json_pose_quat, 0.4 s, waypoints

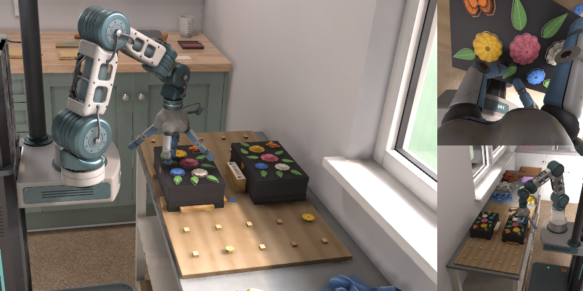R 328 8 122, -1 -1 -100, -41 -91 1, 24, tips 0 -21 158, 124 0 138, 0 21 158, -124 0 139. Base. Camera 45 -1431 837, 26 87 -42, 96 -26 7
{"arm": {"position": [0.328, 0.008, 0.122], "rotation": [0.003, 0.978, -0.210, -0.002], "gripper": 0.024, "thumb": [0.000, -0.021, 0.158], "index": [0.124, 0.000, 0.138], "middle": [0.000, 0.021, 0.158], "ring": [-0.124, 0.000, 0.139]}, "base": [0.000, 0.000, 0.000]}

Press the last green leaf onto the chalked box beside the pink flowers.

{"arm": {"position": [0.323, -0.009, 0.121], "rotation": [0.017, 0.977, -0.210, -0.005], "middle": [0.000, 0.021, 0.157], "ring": [-0.124, 0.000, 0.138]}, "base": [0.000, 0.000, 0.001]}
